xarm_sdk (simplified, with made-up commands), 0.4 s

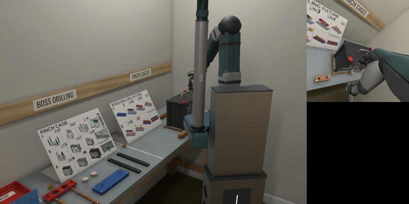R 473 71 341, 0 0 -100, 99 13 0, 62, tips 15 8 124, 21 85 125, 4 85 125. Base. Camera -1096 453 798, 95 -7 -31, -8 -100 -2
arm.set_servo_cartesian([472.8, 71.3, 340.6, 180.0, 0.0, 97.7])
arm.set_gripper_position(552)
arm.move_thumb(15.4, 8.0, 124.1)
arm.move_index(21.2, 85.3, 125.1)
arm.move_middle(4.1, 85.5, 125.2)
base.move(0.0, 0.0, 0.0)

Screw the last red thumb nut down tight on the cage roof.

finish()
